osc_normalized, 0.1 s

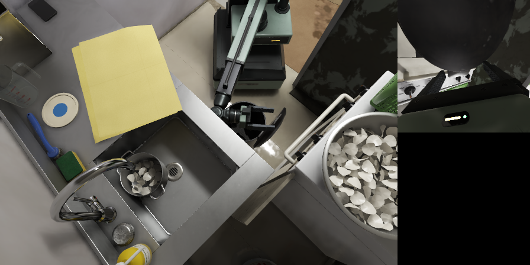R 713 40 587, 10 99 7, -89 12 -43, 108. Camera 1112 -203 1643, -30 -8 -95, -3 100 -8

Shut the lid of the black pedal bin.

[0.003, 0.031, -0.004, -0.003, -0.007, 0.023, -0.97]
